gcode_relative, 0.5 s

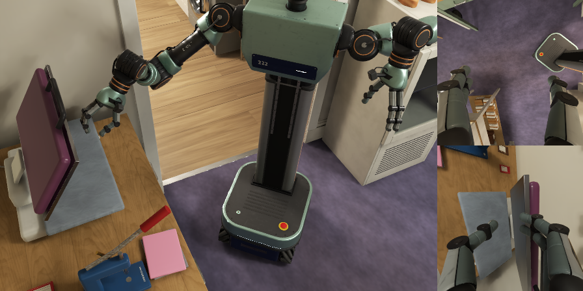R 590 -478 381, 59 -35 -73, 50 -55 67, 36, tips 0 -29 145, 12 23 146, -12 24 146. L 328 323 487, 25 -6 -97, -82 -54 -18, 126, tips 0 75 145, 12 -74 147, -12 -74 147. Camera 1322 197 1301, -64 -23 -73, -35 94 1

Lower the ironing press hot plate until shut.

T1 G91 G1 X-33.6 Y-94.6 Z46.0 A-12.0 B5.2 C-9.8 S38.1
T1 M100 (thumb) 0.0 -1.6 1.3
T1 M100 (index) 0.0 4.5 1.1
T1 M100 (middle) 0.0 4.3 1.1
